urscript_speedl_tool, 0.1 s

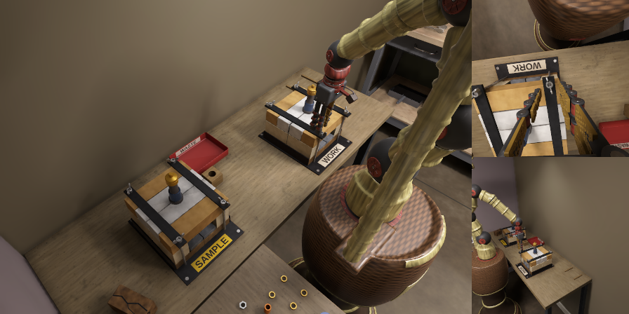R 305 778 862, -2 100 1, -75 -1 -66, 36. Base. Camera 981, 0 74 67, 100 0 0

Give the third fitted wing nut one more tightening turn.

speedl(in_tool([0.021, -0.005, 0.057, -0.01, -0.02, -0.20]), a=5)
rq_move(185)
set_base([0.000, 0.000, 0.00])
